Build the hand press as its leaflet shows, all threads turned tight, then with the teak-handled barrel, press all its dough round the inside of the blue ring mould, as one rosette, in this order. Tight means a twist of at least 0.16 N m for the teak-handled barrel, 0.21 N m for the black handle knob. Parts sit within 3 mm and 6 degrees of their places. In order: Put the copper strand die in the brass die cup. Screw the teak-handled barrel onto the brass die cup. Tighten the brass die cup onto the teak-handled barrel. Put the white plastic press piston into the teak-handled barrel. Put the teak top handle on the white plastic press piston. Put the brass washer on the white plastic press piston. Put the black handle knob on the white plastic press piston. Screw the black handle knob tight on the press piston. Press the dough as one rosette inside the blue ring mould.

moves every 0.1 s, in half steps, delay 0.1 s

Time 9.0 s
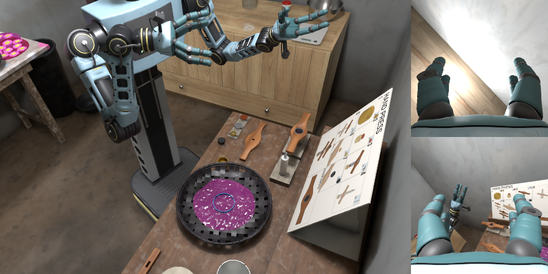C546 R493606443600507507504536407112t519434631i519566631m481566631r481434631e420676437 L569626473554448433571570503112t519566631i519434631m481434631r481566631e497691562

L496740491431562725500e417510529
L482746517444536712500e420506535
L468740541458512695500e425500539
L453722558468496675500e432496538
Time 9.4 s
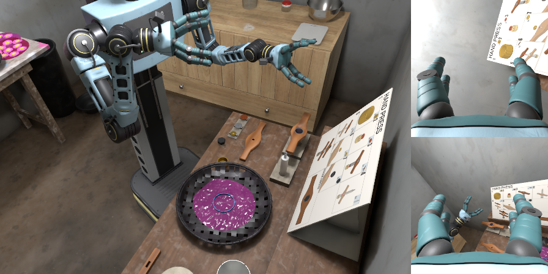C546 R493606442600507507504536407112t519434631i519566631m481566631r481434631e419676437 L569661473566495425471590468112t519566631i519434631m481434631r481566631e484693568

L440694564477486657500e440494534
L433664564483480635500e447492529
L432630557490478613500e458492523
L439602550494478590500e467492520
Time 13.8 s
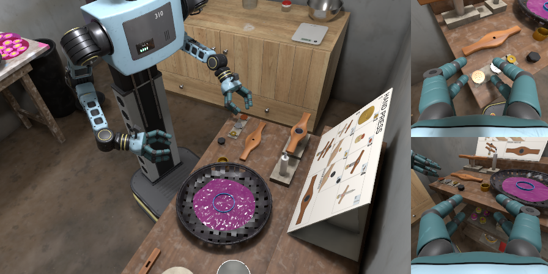C546 R449716447597524500500500400055t519464631i519535631m481535631r481464631e363676511 L522721502544558431416499446043t519530631i519471631m481471631r481529631e443672590

hold
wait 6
L503502499
hold
hold
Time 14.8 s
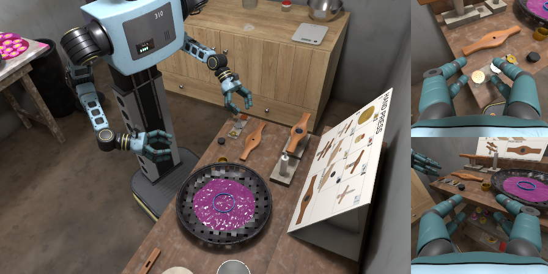C546 R449716448597524500500500400055t519464631i519535631m481535631r481464631e363676511 L522721502544558431416500446043t519530631i519471631m481471631r481529631e443672590

L501502498
hold
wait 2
L505518496498520499500
L510534492499538497500
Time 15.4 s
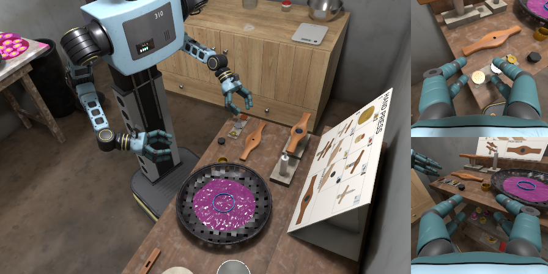C546 R449716447597524500500500400055t519464631i519535631m481535631r481464631e363676511 L522721501543558431415499447043t519530631i519471631m481471631r481529631e445673591

L515544491499536497500
L518544490
L512532491500510500500
hold
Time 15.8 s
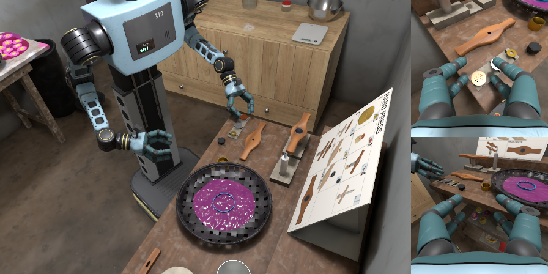C546 R450716448597524500500500400055t519464631i519535631m481535631r481464631e363676511 L524728500532557424408500462043t519530631i519471631m481471631r481529631e461675599

hold
hold
hold
Lt500495500i500505500m500505500r500496500
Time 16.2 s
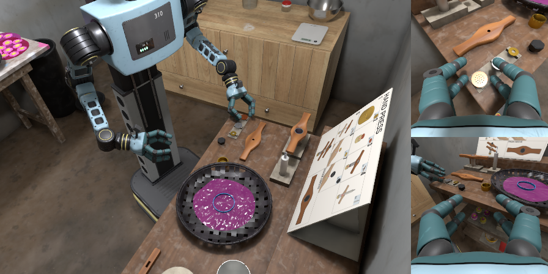C546 R449716448597524500500500400055t519464631i519535631m481535631r481464631e363676511 L524728499530557423407500463043t519530631i519471631m481471631r481529631e463676599

hold
L500502500t500495500i500505500m500505500
Lt500495500i500505500m500505500r500496500
Lr500496500
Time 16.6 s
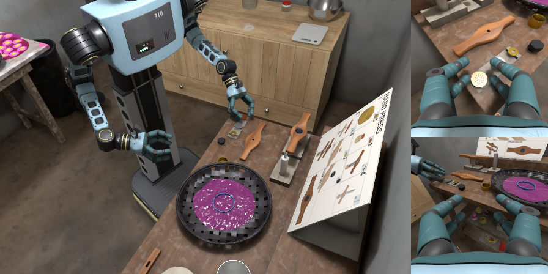C546 R449716448597524500500500400055t519464631i519535631m481535631r481464631e363676511 L524728499530557424407500463032t519524631i519476631m481476631r481528631e462676599

Lr500495500
Lt500498499i500503499m500504499r500497499
Lt500496498i500507497m500509497r500492498
Li500507497r500492498
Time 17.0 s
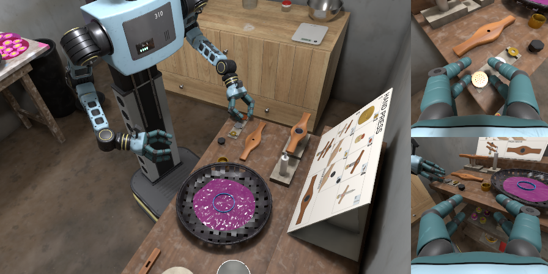C546 R449716448597524500500500400055t519464631i519535631m481535631r481464631e363676511 L524728499531557424407500463021t519519630i519482630m481478631r481525630e462676599

Li500506499
Lt500499500i500503500
L498502499i500501500
hold
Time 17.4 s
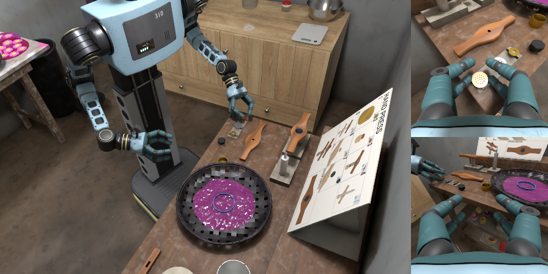C546 R449716448597524500500500400055t519464631i519535631m481535631r481464631e363676511 L524728499531557424407500463016t519518629i519486629m481478631r481523630e463676599

Lt500504502i500493502m500500501r500497501
Lr500497502
Lt500503501
Lm500502500r500497501
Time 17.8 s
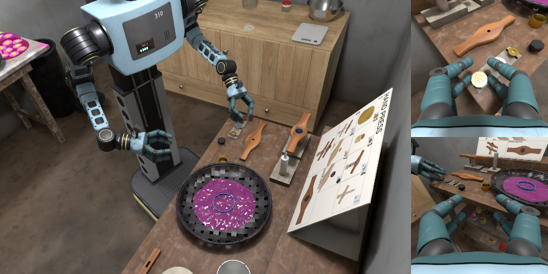C546 R449716448597524500500500400055t519464631i519535631m481535631r481464631e363676511 L524728499530557424407500463025t519521631i519480631m481477632r481522631e462676599

L502500497
L499480486m500503499
L496460465500502500500
L486454423500508500500m500504499e491536445
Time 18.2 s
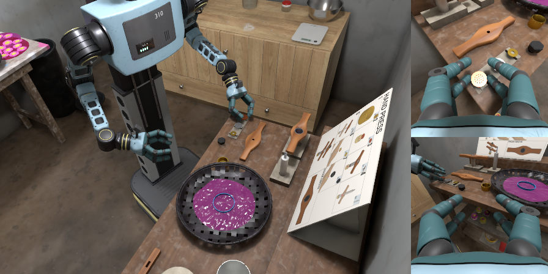C546 R450716448597524500500500400055t519464631i519535631m481535631r481464631e363676511 L524726497530557424407500463026t519521631i519479631m481477632r481522632e461677597

L474464381500512500500e500556411
L463480349500516500500
L456492335500520500500m500504498r500497499
L446496331500522500500
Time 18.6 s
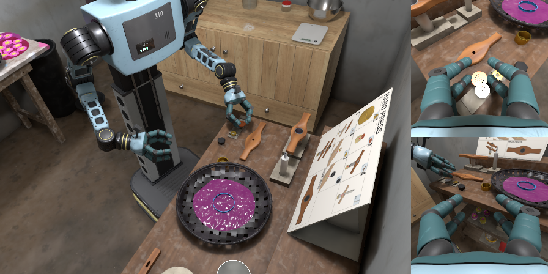C546 R449716447597524500500500400055t519464631i519535631m481535631r481464631e363676511 L519722476525557422405500470026t519521631i519479631m481478631r481522632e461686582

L437494330500522500500m500504498
L427490336500522500500m500504499r500496499
L421486346500520500500e508516383
L426494375500516500500m500504499r500496498e517510414
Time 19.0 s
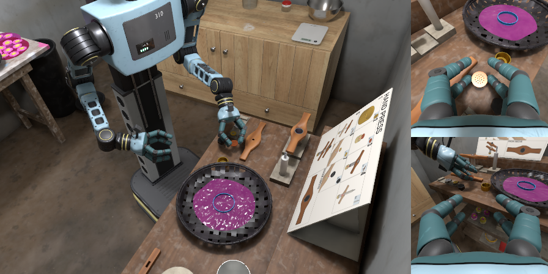C546 R449716447597524500500500400055t519464631i519535631m481535631r481464631e363676511 L508721450516557420402500481026t519521631i519479631m481478631r481522632e462691561

L440504410r500495498e515506441
L461510448m500505499
L480508476499504502500
hold
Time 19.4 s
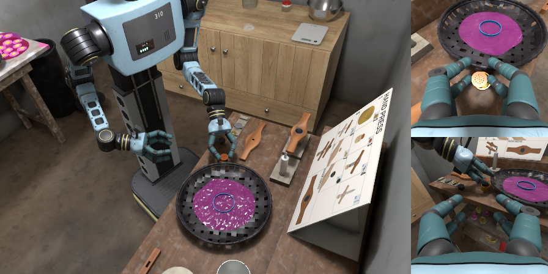C546 R449716447597524500500500400055t519464631i519535631m481535631r481464631e363676511 L500722439512557419401500485026t519521631i519479631m481478631r481522631e463692554

hold
hold
hold
hold
Lm500506499r500495498
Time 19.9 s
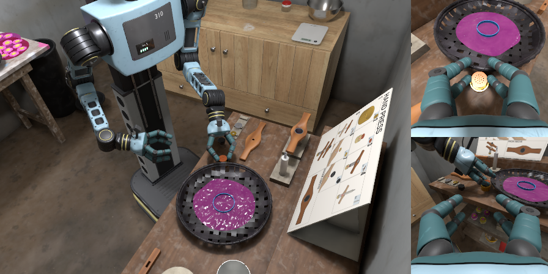C546 R449716447597524500500500400055t519464631i519535631m481535631r481464631e363676511 L500722438511557419401500486026t519521631i519479631m481478631r481522631e464692554

hold
L500500504
Lm500506499
hold
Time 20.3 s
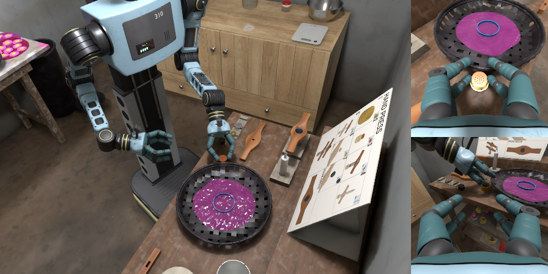C546 R449716447597524500500500400055t519464631i519535631m481535631r481464631e363676511 L500722439511557419401500486026t519521631i519479631m481478631r481522631e464692554

Lr500494499
hold
hold
L501506503m500507499r500494499
L501510503
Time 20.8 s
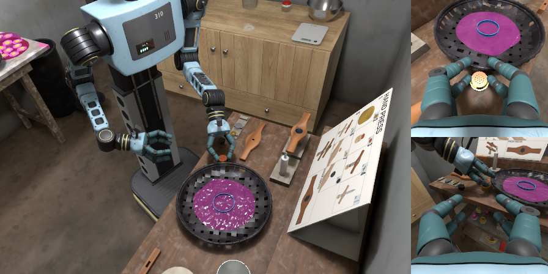C546 R449716447597524500500500400055t519464631i519535631m481535631r481464631e363676511 L500722439511557419401500486026t519521631i519479631m481478631r481522631e464692554

L501510503r500494499
hold
hold
Lr500493499
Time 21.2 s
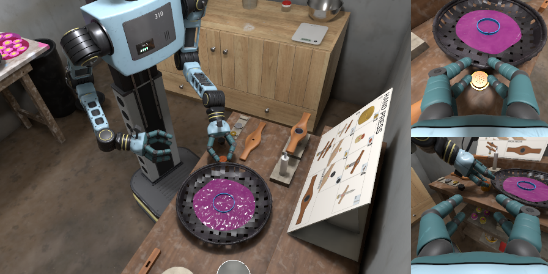C546 R449716447597524500500500400055t519464631i519535631m481535631r481464631e363676511 L500724439511557419401500486026t519521631i519479631m481479632r481522631e464692554

Lm500506498
hold
Lt500506500i500494500m500500498r500499499
L499500502501500498500m500499498r500500498
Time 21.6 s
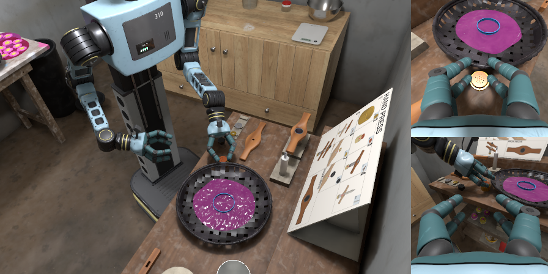C546 R449716447597524500500500400055t519464631i519535631m481535631r481464631e363676511 L500724439511557419401500486027t519521631i519479631m481478632r481522632e464692554

Lm500498498r500501498
Li500497500m500498499r500502499
L502500501500500500500m500498499r500503499
Lm500497501r500504501
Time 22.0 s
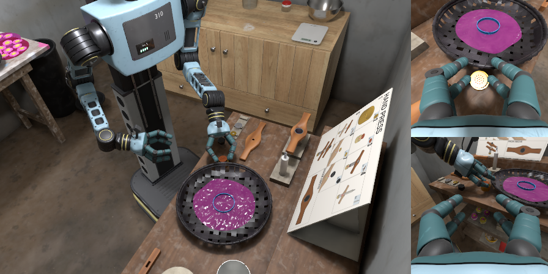C546 R449716447597524500500500400055t519464631i519535631m481535631r481464631e363676511 L500724439512558419401500486038t519527631i519473631m481476630r481524630e464692554

Lm500497501
hold
hold
L510478504503502499500t500512500i500488500m500487500r500513500
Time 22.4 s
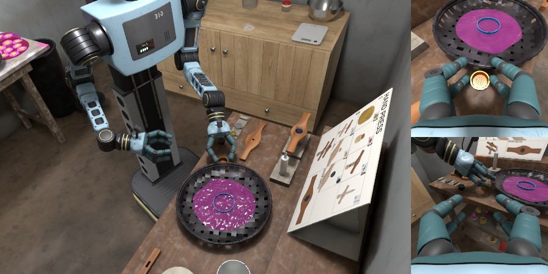C546 R449716447597524500500500400055t519464631i519535631m481535631r481464631e363676511 L500724439511558419401500486039t519527631i519473631m481473631r481527631e464692554

L524458507507504500500t500518500i500482500m500482500r500518500
L562442517520512498500i500484500
L599440525534520495500
L632442534547530491500m500496500
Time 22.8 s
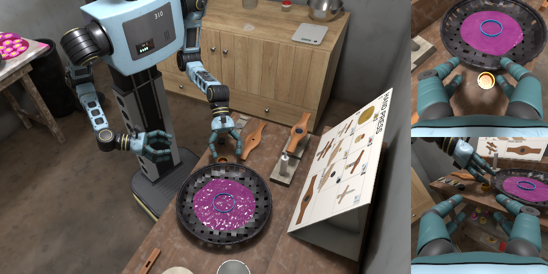C546 R449716447597524500500500400055t519464631i519535631m481535631r481464631e363676511 L507717441508564424400502491072t519544631i519456631m481457631r481543631e471693551

L649446540560536490500
L660450541567540490500
L665452544572542490500
L667456546573544488500
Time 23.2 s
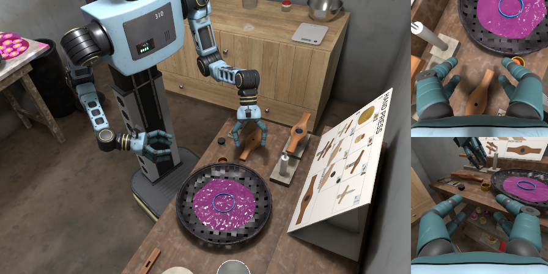C546 R450716447597524500500500400055t519464631i519535631m481535631r481464631e363676511 L534710448499588453402508518074t519545631i519455631m481455631r481545631e497689539

L667458546573544488500
L664466546567540490500
L658474545560536490500
L635488540547526491500
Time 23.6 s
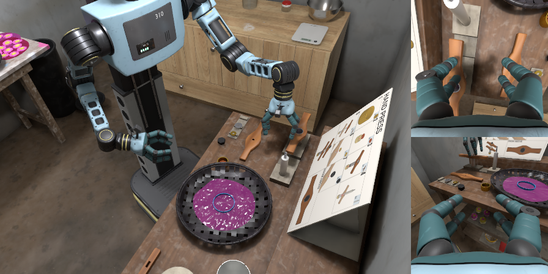C546 R450716447597524500500500400055t519464631i519535631m481535631r481464631e363676511 L557706454497599485408503539074t519545631i519455631m481455631r481545631e520672526

L604500533535518493500
L564506522519510495500
L532504513509506496500
L511502505
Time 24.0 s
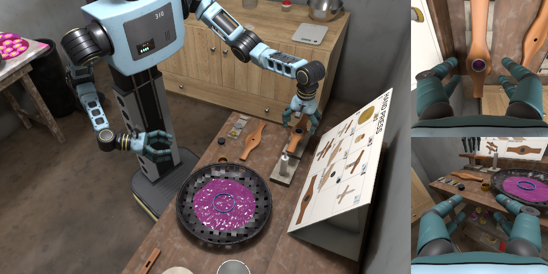C546 R450716447597524500500500400055t519464631i519535631m481535631r481464631e363676511 L571707459499600500412499547074t519545631i519455631m481455631r481545631e526660520

hold
hold
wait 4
L496498500
hold
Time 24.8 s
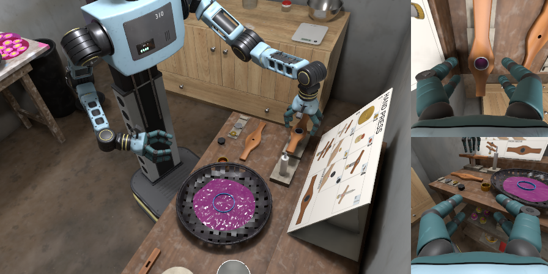C546 R450716447597524500500500400055t519464631i519535631m481535631r481464631e363676511 L571707458499600500412499547074t519545631i519455631m481455631r481545631e527660520

hold
hold
hold
L495516501
L490532501498500499500
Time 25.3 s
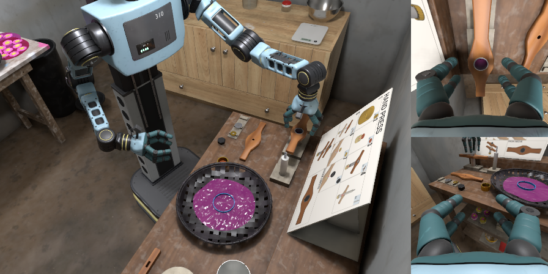C546 R450716447597524500500500400055t519464631i519535631m481535631r481464631e363676511 L571707458499600500412499547074t519545631i519455631m481455631r481545631e526660520

L490542501
L495542501
L496530502
hold
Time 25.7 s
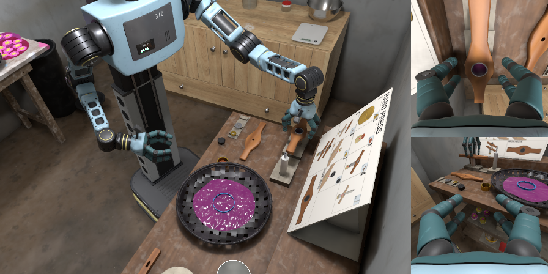C546 R450716447597524500500500400055t519464631i519535631m481535631r481464631e363676511 L570713458500600500412500547074t519545631i519455631m481455631r481545631e525662520

hold
L499502502
hold
hold
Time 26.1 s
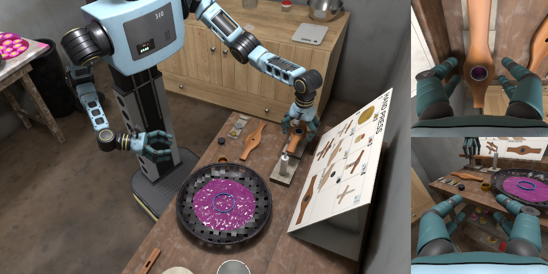C546 R450716447597524500500500400055t519464631i519535631m481535631r481464631e363676511 L570715458500600500412500547074t519545631i519455631m481455631r481545631e525662520

Lt500494500i500506500m500506500r500494500
Lt500488500i500512500m500512500r500488500
Lt500488500i500512500m500512500r500488500
Lt500488500i500512500m500512500r500488500
Lt500499500i500502500m500502500r500498500
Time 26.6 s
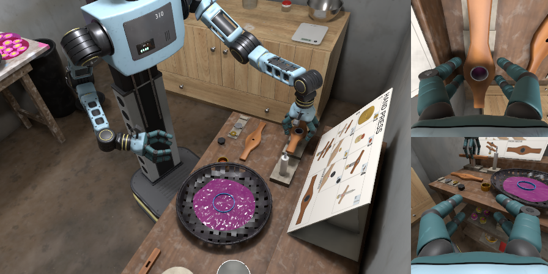C546 R450716447597524500500500400055t519464631i519535631m481535631r481464631e363676511 L570715458500600500412500547053t519534631i519465631m481465631r481535631e525662520

Lt500496499i500507499m500508499r500492499
Lt500492498i500513497m500515497r500486497
Lt500488498i500518496m500519496r500481496
hold
Lt500490498m500518496
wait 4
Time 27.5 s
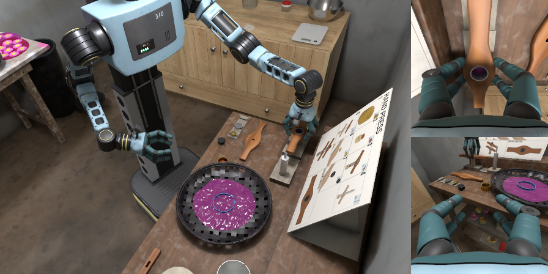C546 R450716447597524500500500400055t519464631i519535631m481535631r481464631e363676511 L570715458500600500412500547045t519530630i519469631m481468631r481531631e525662520

L499496502
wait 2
L498484503
L498470503
L498450503
L495438501500498500500
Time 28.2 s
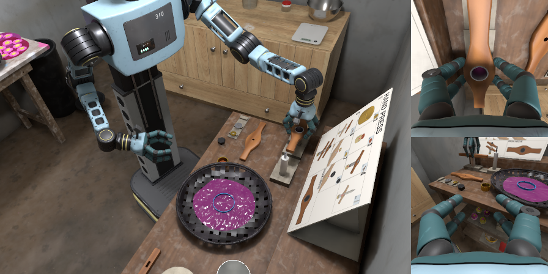C546 R450716447597524500500500400055t519464631i519535631m481535631r481464631e363676511 L570711458500600499412500547045t519530630i519469631m481468631r481531631e525662521

L474436493499490497500
L447444487499478497500
L406456478498458496500
L373468470494438494500
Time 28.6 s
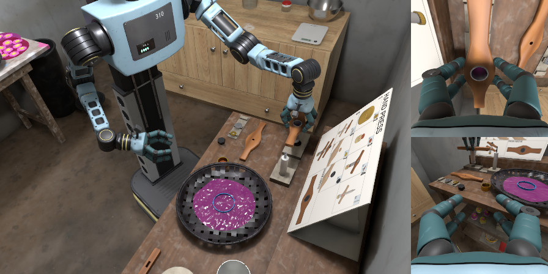C546 R450716447597524500500500400055t519464631i519535631m481535631r481464631e363676511 L564703457502600499408502538045t519530630i519469631m481468631r481531631e523665521

L349478464493420493500
L338484462491406492500
L334490462490398494500e427544488
L332494461488394493500e460524497
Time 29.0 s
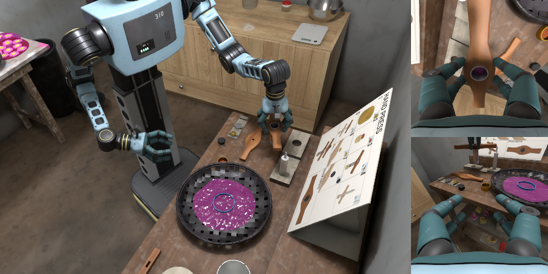C546 R449716447597524500500500400055t519464631i519535631m481535631r481464631e363676511 L536700450508600496401508485045t519530630i519469631m481468631r481531631e510674519

L332500461488392493500e483506494
L334508462490396494500e487494483
L335516463491406495500e471492471
L346522465491418495500e452496464
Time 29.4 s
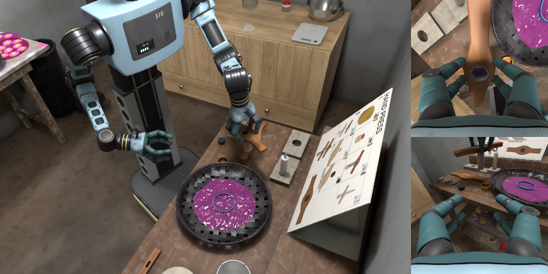C546 R450716447597524500500500400055t519464631i519535631m481535631r481464631e363676511 L514700444514599496421509439045t519530630i519469631m481468631r481531631e507675517

L377534472493440496500e448502470
L413538482495460497500
L451532491
hold
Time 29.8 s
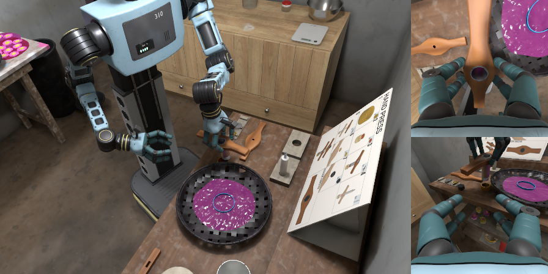C546 R449716447597524500500500400055t519464631i519535631m481535631r481464631e363675511 L497707440518598498441509420045t519530630i519469631m481468631r481531631e500675514

hold
hold
hold
hold
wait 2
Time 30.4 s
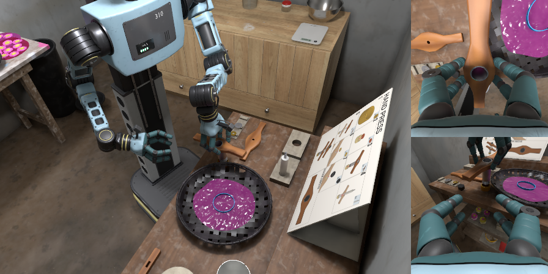C546 R450716447597524500500500400055t519464631i519535631m481535631r481464631e363675511 L497707440517598498442509419045t519530630i519469631m481468631r481531631e499676514

hold
L501498503
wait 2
L502506504
L501512505499500497500
L501514505
L498512503
